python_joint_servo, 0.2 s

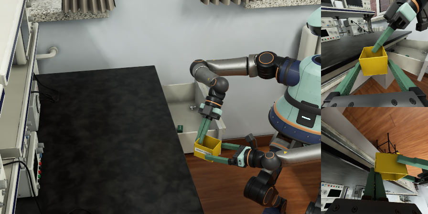R joints 64 67 -54 122 56 -77 48, 511 -285 227, 67 3 -75, -5 100 0, 1. L joints 84 3 -106 62 9 27 -105, 513 -219 205, 6 -98 -21, -100 -6 -1, 80. Torso joints 143. Camera 1763 427 1306, -68 -49 -54, -58 81 0
right.servo_j([1.111, 1.161, -0.940, 2.129, 0.981, -1.344, 0.846])
right.gripper.move(0.001)
left.servo_j([1.468, 0.052, -1.847, 1.077, 0.159, 0.471, -1.824])
left.gripper.move(0.080)
torso.move(0.143)

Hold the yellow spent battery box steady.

right.servo_j([1.111, 1.162, -0.940, 2.129, 0.982, -1.343, 0.846])
right.gripper.move(0.000)
left.servo_j([1.464, 0.009, -1.849, 1.027, 0.157, 0.478, -1.808])
